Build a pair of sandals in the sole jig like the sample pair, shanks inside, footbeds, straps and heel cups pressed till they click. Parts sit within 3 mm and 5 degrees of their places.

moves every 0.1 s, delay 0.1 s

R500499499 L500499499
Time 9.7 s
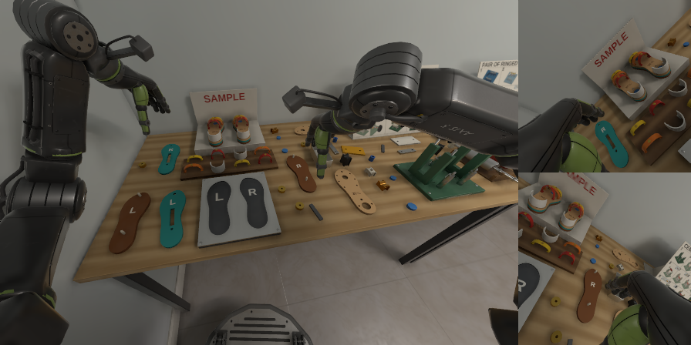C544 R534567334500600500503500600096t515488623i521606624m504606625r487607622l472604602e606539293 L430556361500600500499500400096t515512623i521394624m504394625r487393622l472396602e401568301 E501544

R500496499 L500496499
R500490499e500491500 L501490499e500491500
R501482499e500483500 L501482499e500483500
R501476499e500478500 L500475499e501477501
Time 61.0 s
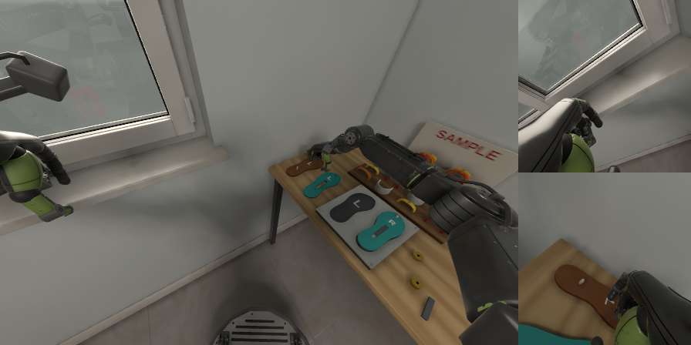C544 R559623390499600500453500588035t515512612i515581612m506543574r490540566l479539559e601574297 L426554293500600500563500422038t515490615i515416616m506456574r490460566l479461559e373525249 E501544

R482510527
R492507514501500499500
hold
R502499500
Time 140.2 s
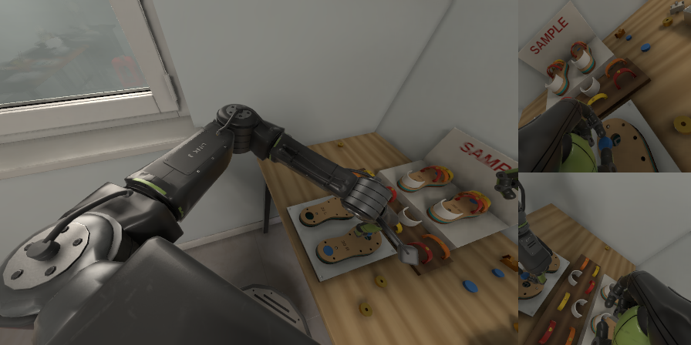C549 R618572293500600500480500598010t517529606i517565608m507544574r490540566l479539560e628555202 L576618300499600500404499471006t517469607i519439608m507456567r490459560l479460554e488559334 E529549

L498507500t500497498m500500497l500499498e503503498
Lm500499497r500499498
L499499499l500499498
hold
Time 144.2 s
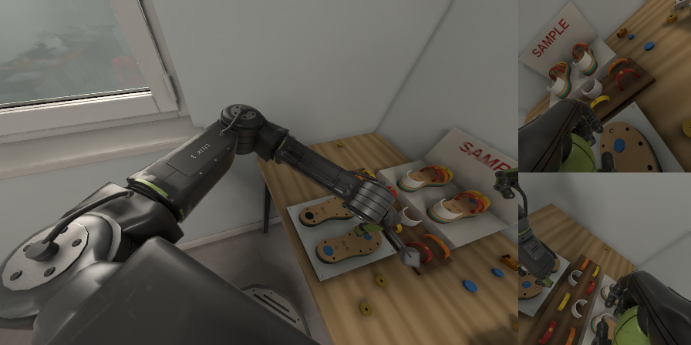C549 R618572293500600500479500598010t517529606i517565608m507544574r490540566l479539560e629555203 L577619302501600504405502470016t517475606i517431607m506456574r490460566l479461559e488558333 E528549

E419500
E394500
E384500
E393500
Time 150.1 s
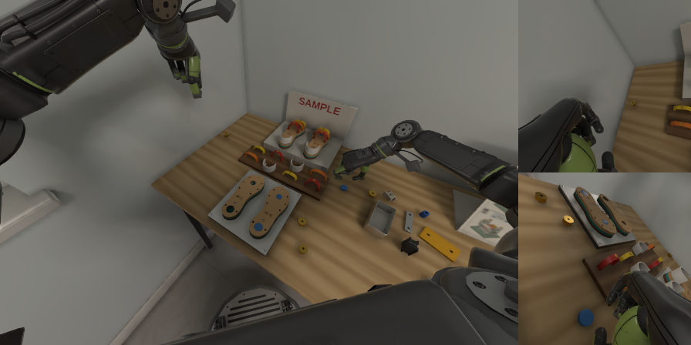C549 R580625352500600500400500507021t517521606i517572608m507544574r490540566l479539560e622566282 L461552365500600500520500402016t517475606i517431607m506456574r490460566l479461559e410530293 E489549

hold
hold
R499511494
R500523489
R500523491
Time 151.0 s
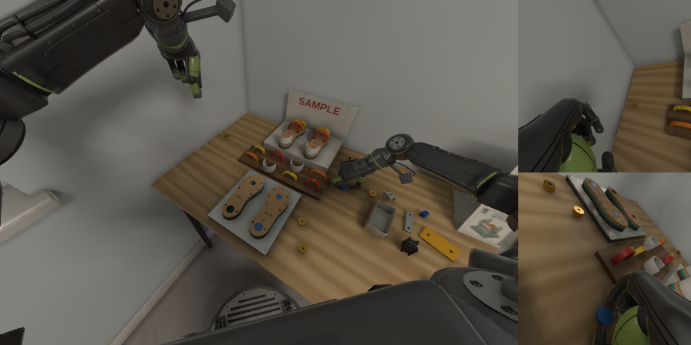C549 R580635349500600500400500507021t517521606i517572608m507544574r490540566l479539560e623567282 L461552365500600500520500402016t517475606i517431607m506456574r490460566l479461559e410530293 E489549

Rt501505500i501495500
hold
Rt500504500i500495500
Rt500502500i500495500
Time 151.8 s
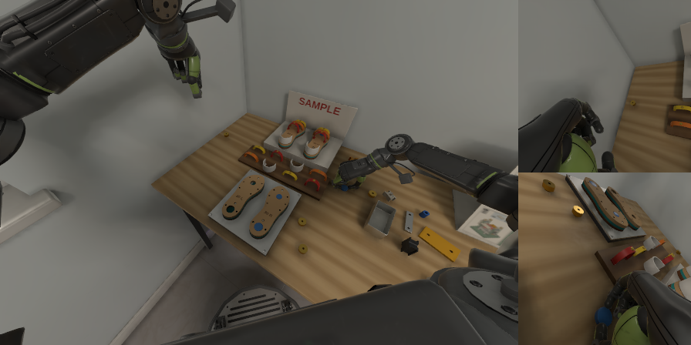C549 R580635349500600500400500507012t517527607i518563608m507544574r490540566l479539560e623567282 L461552365500600500520500402016t517475606i517431607m506456574r490460566l479461559e410530293 E489549

Rt500503498i500496498m500500497r500500497l500500497
Rl501500497
Rt500504499i501494498m500500497r500500497
Rm500500497r500500497l501501497
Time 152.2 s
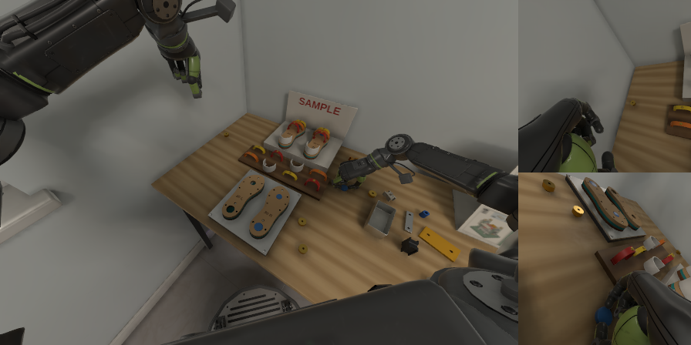C549 R580635349500600500400500507011t517528606i518564608m507544571r490540563l479539557e623567282 L461552365500600500520500402016t517475606i517431607m506456574r490460566l479461559e410530293 E489549

Rt500503499i501495498m500500497
R499497499t500501499i501496498m500500497r500500497
R499494499m500500497r500501498l500501498
R499482499m500500499l500501499
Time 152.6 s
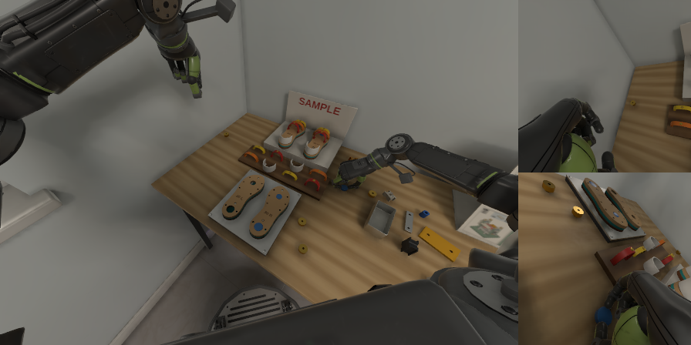C549 R580634349500600500400500507011t518528607i518564608m507544568r490540560l479540554e623567282 L461552365500600500520500402016t517475606i517431607m506456574r490460566l479461559e410530293 E489549

R496471498r500501500
R483465495500502500500
R469466491500504500500m500500501l500499501
R458477488500506500500
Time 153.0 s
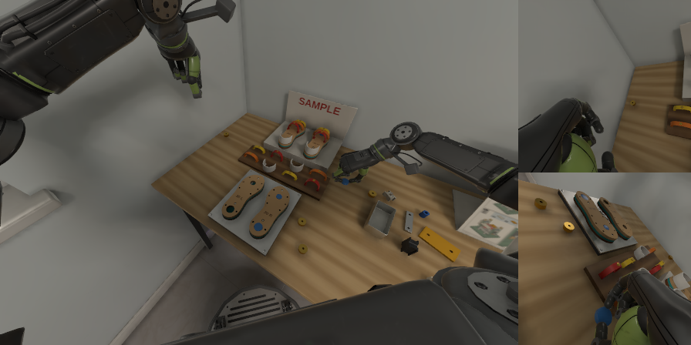C549 R575622348500600500400500509011t518528607i518564608m507544567r490541560l479541554e624564280 L461552365500600500520500402016t517475606i517431607m506456574r490460566l479461559e410530293 E489549

R450490486500507500500
R447498485500508500500
R447499485500508500500
R447499485500508500500
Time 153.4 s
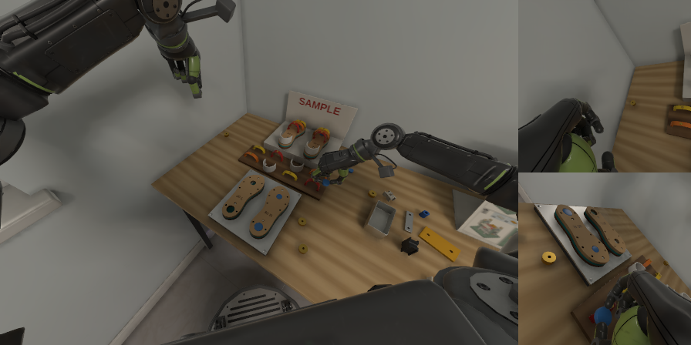C549 R554619342500600500402500520011t518528607i518564608m507544568r490541560l478540554e624563281 L461552365500600500520500402016t517475606i517431607m506456574r490460566l479461559e410530293 E489549

R447498485500508500500e489507519
R447498485500508501500
R448498485500508500500
R447499485500508500500
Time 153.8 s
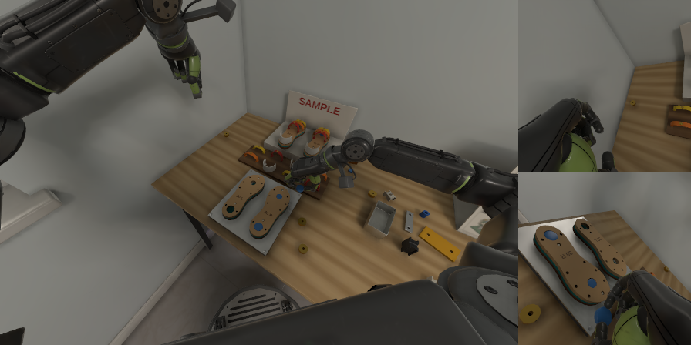C549 R531618336500600500405500531011t518528607i518564608m507544568r490541560l478540554e618567289 L461552365500600500520500402016t517475606i517431607m506456574r490460566l479461559e410530293 E489549

R447498486501508500500
R447498485501508500500
R448498485500508500500
R448499486500508501500
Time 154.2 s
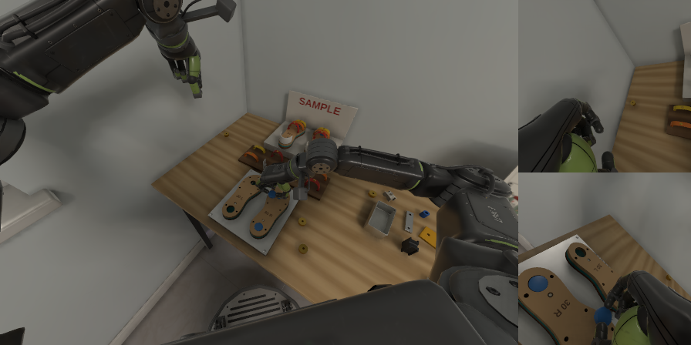C549 R508618330501600500409501542011t518528607i518564608m507544568r490541560l478540554e605575302 L461552365500600500520500402016t517475606i517431607m506456574r490460566l479461559e411530293 E489549

R447499486501508501500
R447499485501508500500e445513525
R450499486500507500500
R465505490500505500500
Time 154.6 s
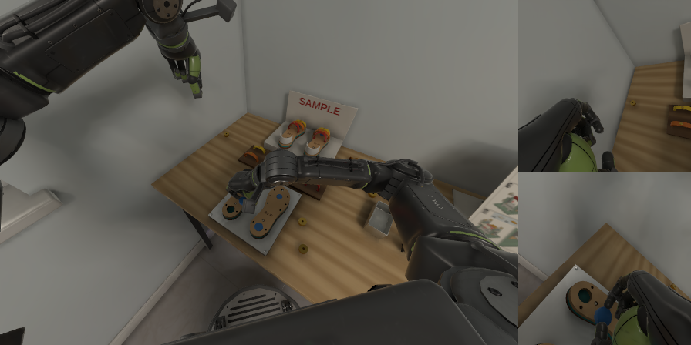C549 R485618324500600500415500552011t518528607i518564608m507544568r490541560l478540554e584582314 L461552365500600500520500402016t517475606i517431607m506456574r490460566l479461559e411530293 E489549

R481511494500503500500 L500499498
R494508497
hold
R501499499
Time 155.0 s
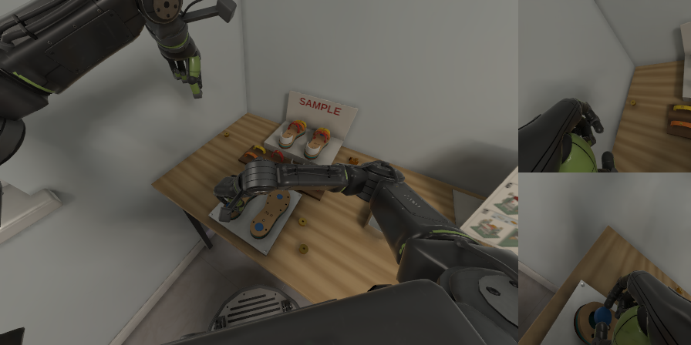C549 R477622322500600500417501555011t518528607i518564608m507544568r490541560l478540554e573586317 L461552364500600500520500402016t517475606i517431607m506456574r490460566l479461559e411530293 E489549

hold
R500500499
R499504499500500498500
R499508499499500495500
R500506499
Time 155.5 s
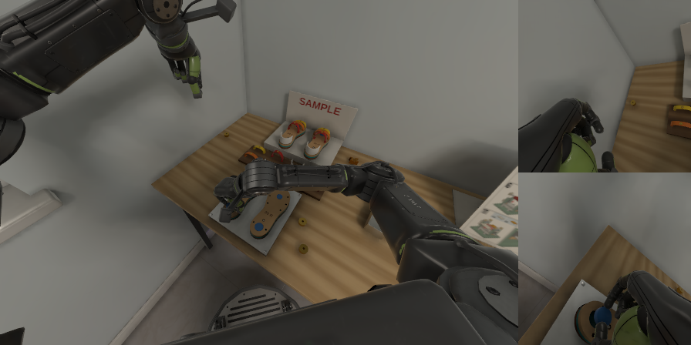C549 R477623322501600500417501555011t518528607i518564608m507544568r490541560l478540554e572586317 L461552364500600500520500402016t517475606i517431607m506456574r490460566l479461559e411530293 E489549

R500503499
R500502499
R499502500
R500501500
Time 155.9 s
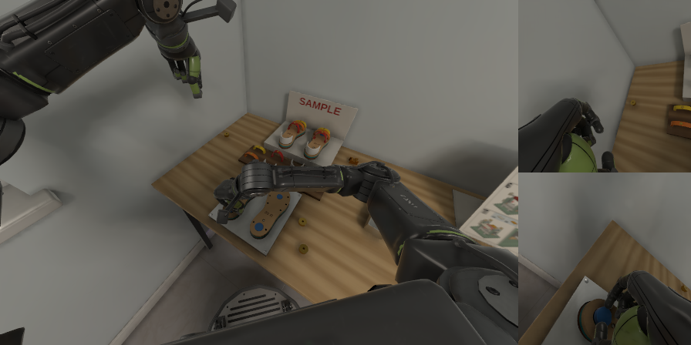C549 R477625322505600499417505555011t518528607i518564608m507544568r490541560l478540554e571587317 L461552364500600500520500402016t517475606i517431607m506456574r490460566l479461559e411530293 E489549

R501500499
R501500498
R501500498
R500500498
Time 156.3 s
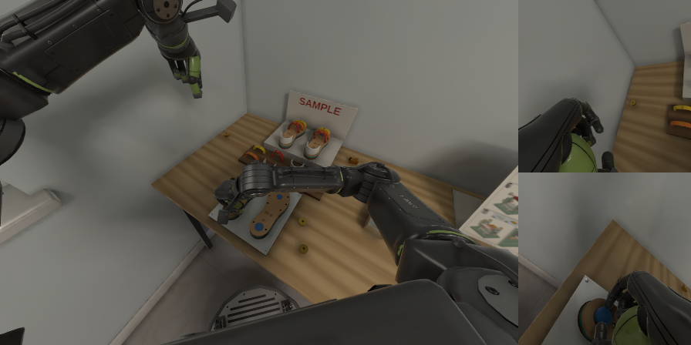C549 R477626322504600499417504555011t518528607i518564608m507544568r490541560l478540554e571587317 L461552364500600500520500402016t517475606i517431607m506456574r490460566l479461559e411530293 E489549

R499500498
R499500499
R500500500
hold
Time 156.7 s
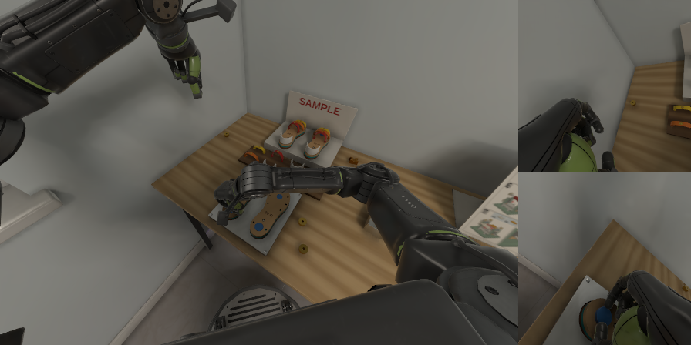C549 R477626322505600499417505555011t518528607i518564608m507544568r490541560l478540554e571587317 L461552364500600500520500402016t517475606i517431607m506456574r490460566l479461559e411530293 E489549

R500500499t500501499i500498499
Ri500499500
Rt500499500i500501500
Rt500496500i500503500
Rt499494502i499506500
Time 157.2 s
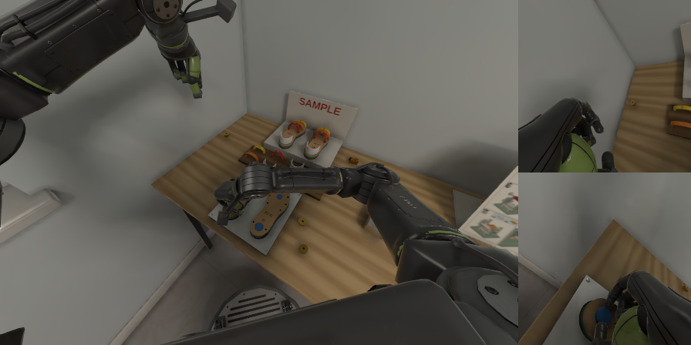C549 R477626322504600499417504555011t518528607i518564608m507544568r490541560l478540554e571587317 L461552364500600500520500402016t517475606i517431607m506456574r490460566l479461559e411530293 E489549

Rt499495500i499509500m500500503r500500502l500500502
Rt499498499i499508500m500500505r500500503l500499504
Ri499507500r500501503
Rm500500503r500500502
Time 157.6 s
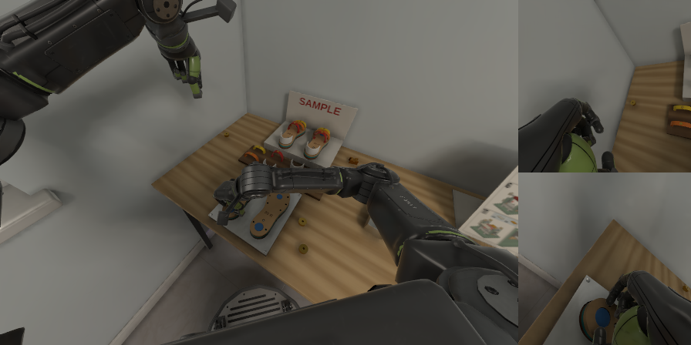C549 R477626322504600499417504555020t517522607i517571607m507544570r490541562l478540556e571588317 L461552364500600500520500402016t517475606i517431607m506456574r490460566l479461559e411530293 E489549

R501497500r500500502l501500502
R501493500i499501501m500500501
R502485502i500498500
R503480504i500497500r500499501
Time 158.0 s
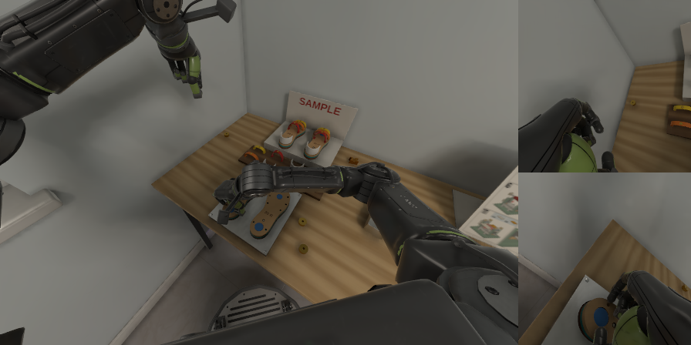C549 R477625322505600498417505555022t517522606i516575608m507544573r490542564l479539559e571586317 L461552364500600500520500402016t517475606i517431607m506456574r490460566l479461559e411530293 E489549

R503486504
R502495501i500498500
Rr500499501
Rm500500501
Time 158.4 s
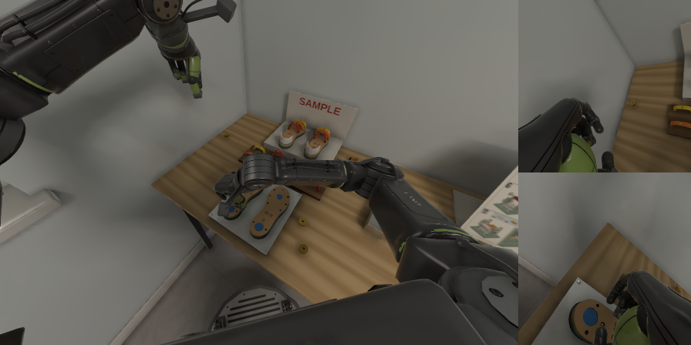C549 R478620324504600499417505555020t517522606i517572607m507544574r490541565l479539560e572584318 L461552364500600500520500402016t517475606i517431607m506456574r490460566l479461559e411530293 E489549

R503498501t500501500
R520495508t500502500i500498500m500500499r500500499l500500499
R539492515m499500500r499500500l499500500
R549491519m500500499r500500499l500500499
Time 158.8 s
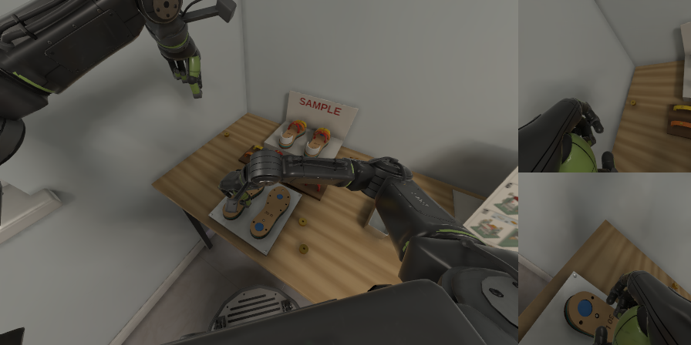C549 R485619326505600499417505555019t517523606i517571607m507544574r490540566l479539559e576583317 L461552364500600500520500402016t517475606i517431607m506456574r490460566l479461559e411530293 E489549

R550491519500500501500t500499500m500500501r500500501l500500501e549483482
R549491519t500501500i500498500m500500499r500501500l501500500
R548491519t500499500i500500501m500500501r500500501
R547491519t500501500
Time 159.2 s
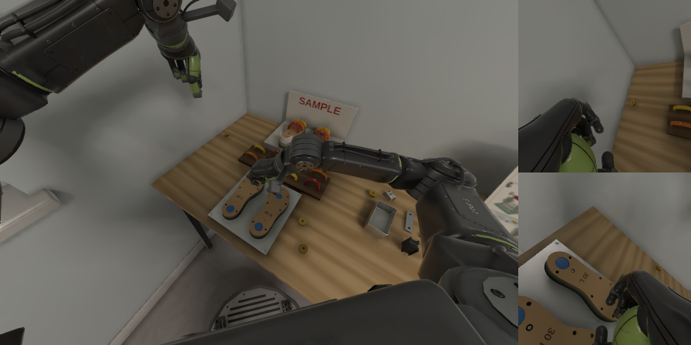C549 R506615335503600499417503555017t516524606i517569607m506544574r490540566l479539560e597576309 L461551364500600500520500402016t517475606i517431607m506456574r490460566l479461559e411529293 E489549

R548491519i500501500m500500501
R548491519500500501500
R548491519
R548490519
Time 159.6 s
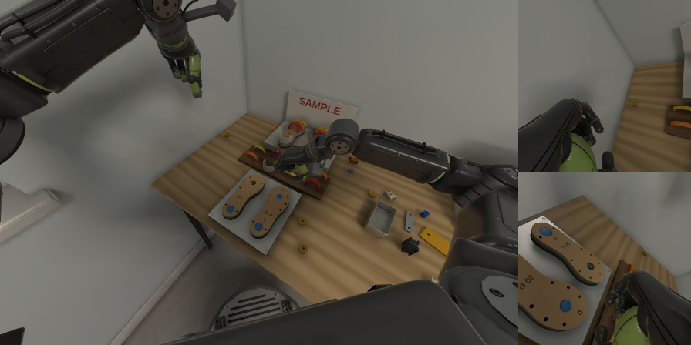C549 R527611344502600499417502555017t516525606i517570608m506544574r490540566l479539559e612570298 L461551364500600500520500402016t517475606i517431607m506456574r490460566l479461559e411529293 E489549

R547491519
R547491520500500500500
R547491520
R548490519500500500500
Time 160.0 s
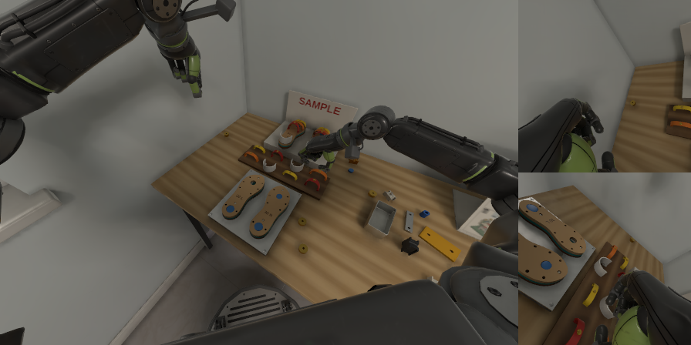C549 R549607353502600500417502556017t516525606i517570608m506544574r490540566l479539559e620564288 L461551364500600500520500402016t517475606i517431607m506456574r490460566l479461559e410530293 E489549

R548490519
R548491519500500501500
R547491519e502495497
R547490519501500500500e500495501
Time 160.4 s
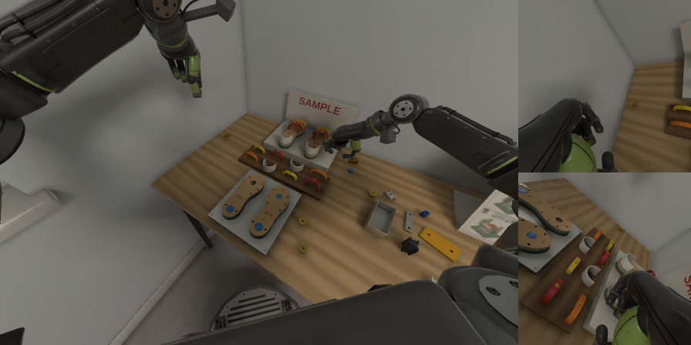C549 R570604362500600499417501556017t516525606i517570608m506544574r490540566l479539559e622562284 L461551364500600500520500402016t517475606i517431607m506456574r490460566l479461559e410530293 E489549

R547492519
R546501518
R540513517500500500500
R525531511
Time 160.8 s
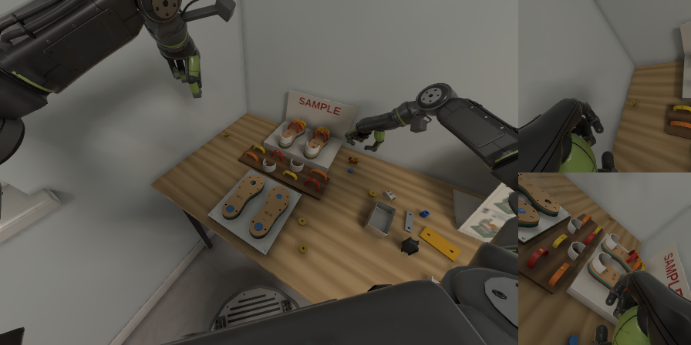C549 R591603371500600500417500556017t516525606i517570608m506544574r490540566l479539559e622561285 L461551364500600500520500402016t517475606i517431607m506456574r490460566l479461559e410530293 E489549

R511544504
R503544500
R500537499
R499520498
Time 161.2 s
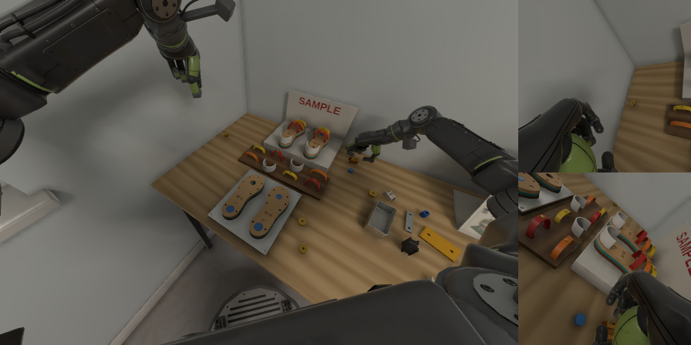C549 R596621373500600499417500555017t516525606i517570608m506544574r490540566l479539559e619567288 L461551364500600500520500402016t517475606i517431607m506456574r490460566l479461559e410530293 E489549

hold
hold
hold
hold
hold
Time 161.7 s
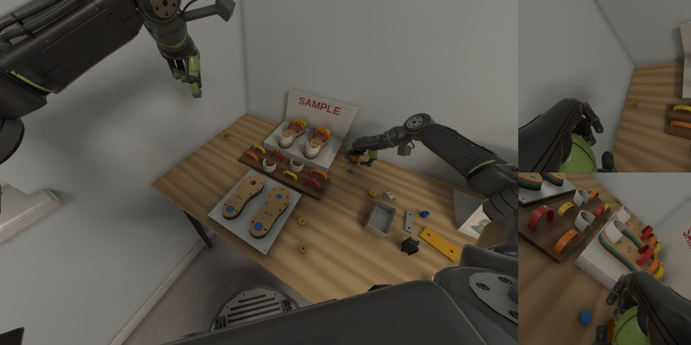C549 R596625373500600500417500556017t516525606i517570608m506544574r490540566l479539559e619568288 L461551364500600500520500402016t517475606i517431607m506456574r490460566l479461559e410530293 E489549

R496512495
R494523491
R495522492
R498515497e498503501
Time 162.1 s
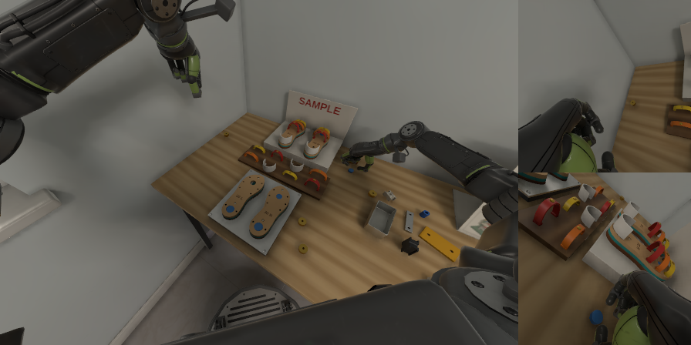C549 R595632371501600500417501556017t516525606i517570608m506544574r490540566l479539559e619570287 L461551364500600500520500402016t517475606i517431607m506456574r490460566l479461559e410530293 E489549

R499508499
hold
hold
Rt501505500i500495500
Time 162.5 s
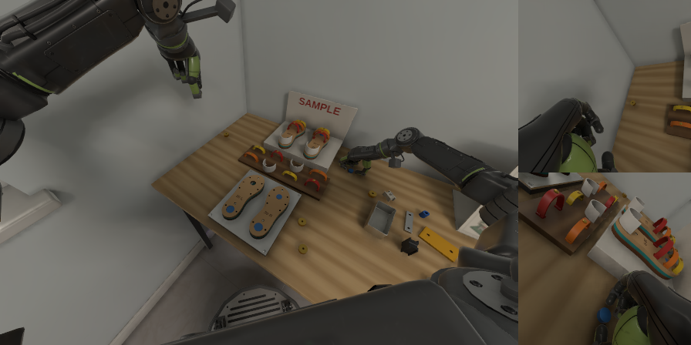C549 R595635370500600500417500556017t516525606i517570608m506544574r490540566l479539559e619571287 L461552364500600500520500402016t517475606i517431607m506456574r490460566l479461559e410530293 E489549

hold
Ri501495500
R499498499i501495500
Ri500495500
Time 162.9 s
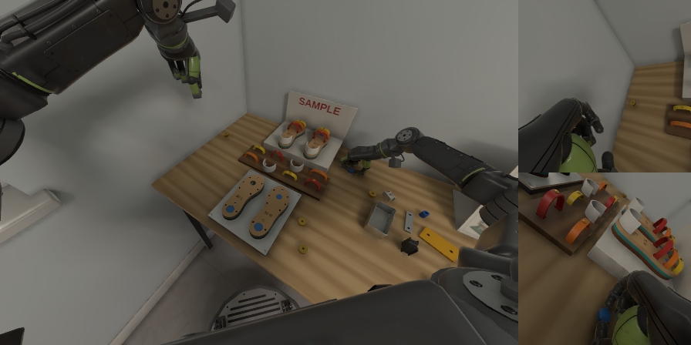C549 R595635370500600500417500556010t517529606i518565608m506543574r490540566l479539559e619571287 L461552364500600500520500402016t517475606i517431607m506456574r490460566l479461559e410530293 E489549

Rt500501500i500495500
Rt500503500i500495500
Rt500500499i500499499m500500499r500500499
Rt501503499i501497498m500500497r500500497l500500498
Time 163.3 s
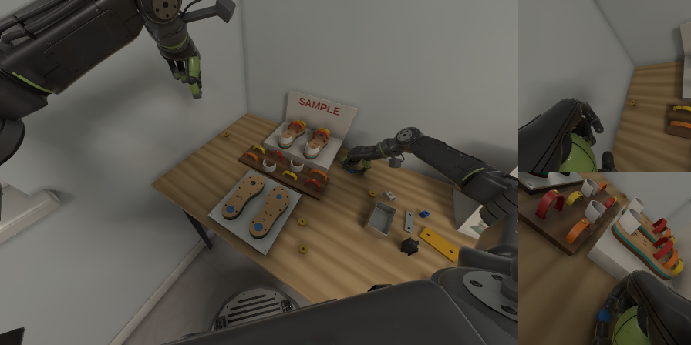C549 R595635371500600500417500556007t517530607i518561609m506543574r490540566l479539559e619571287 L461552364500600500520500402016t517475606i517431607m506456574r490460566l479461559e410530293 E489549

Rt501503498i501496497
Rt501505499i501495498m500500497r500500497l501500497
Rt500504499m500500497r500500497
Rm500500497r500500497l501501497
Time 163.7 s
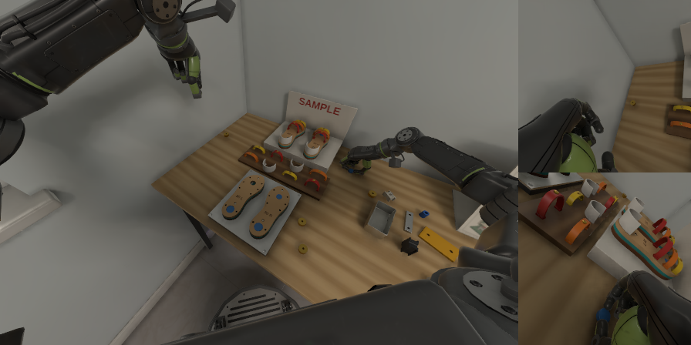C549 R595635371500600500417500556006t518531606i518561608m506544571r490540563l479539557e619571287 L461552364500600500520500402016t517475606i517431607m506456574r490460566l479461559e410530293 E489549

R499497499m500500497r500500497
R499493499i501494497m500500497r500500497l500500498
R499481499m500500497r500500497l500500498
R499468499
